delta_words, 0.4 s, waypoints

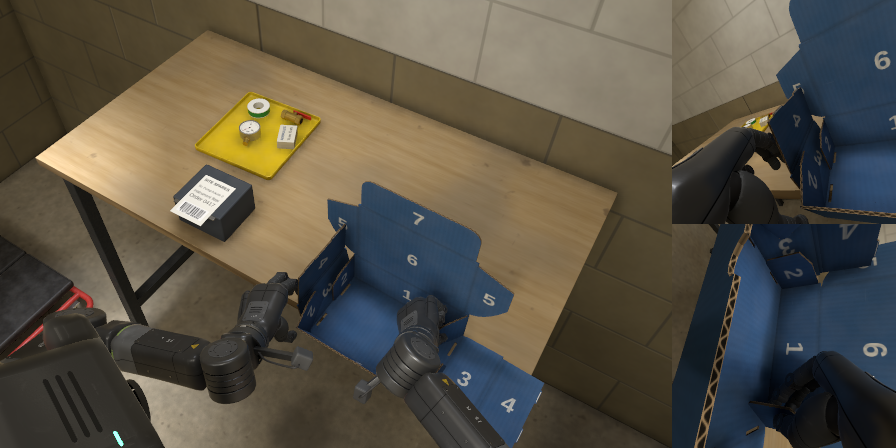R 179 968 559, 62 75 23, -33 -2 94, 0, tips 11 38 124, 25 49 124, 5 50 123, -10 43 56, -22 42 51. L -74 931 579, 30 87 40, -3 43 -90, 60, tips 15 -10 124, 24 -84 125, 6 -84 125, -10 -41 66, -22 -39 59. Base. Camera 1870, 0 77 64, 100 0 0

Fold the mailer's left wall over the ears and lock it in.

R right 2 down 14 near 2 tipnear 1t509535482i495486494m500487493r500500500l501499501 L right 48 up 4 away 11 tipaway 6 cw 7 tipleft 3 close 1t500500500i501501500m500500500r500501499l501501499 B500500500
